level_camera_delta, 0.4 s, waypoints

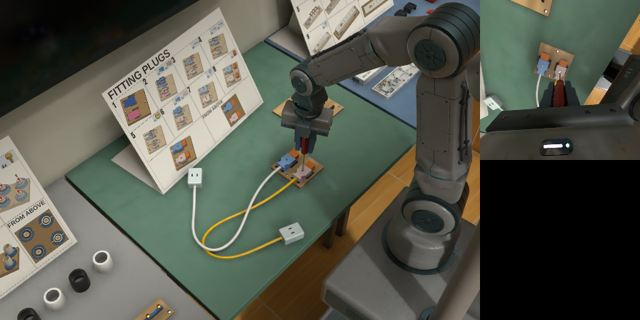R 131 1052 941, 1 100 0, 94 0 -33, 20. Base. Camera 1932, -2 76 65, 100 2 0

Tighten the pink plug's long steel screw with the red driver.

R500500500500385500495 B500500500
